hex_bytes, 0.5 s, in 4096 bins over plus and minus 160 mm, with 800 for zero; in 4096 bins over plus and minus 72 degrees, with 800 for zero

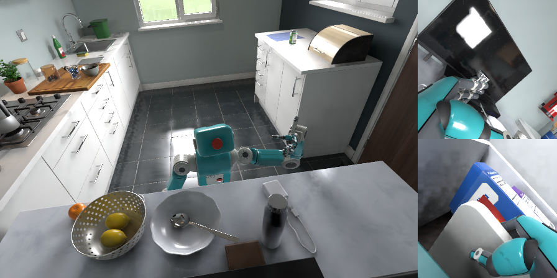R -510 966 519, 14 -24 -96, -99 -12 -11, 6, tips 11 22 82, 14 38 82, 1 36 82, -7 35 80, -18 33 72. L 214 505 599, -93 -26 -28, -29 0 96, 63, tips 10 8 81, 14 -69 82, 3 -70 83, -8 -70 80, -19 -69 68. Camera 1129, -4 62 79, 100 7 0

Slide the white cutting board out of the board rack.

9E681539B7F182C817FFF8008008008008008008008008007F780D806800800800801805802800800800000800800800800800800800800800800800800800800800
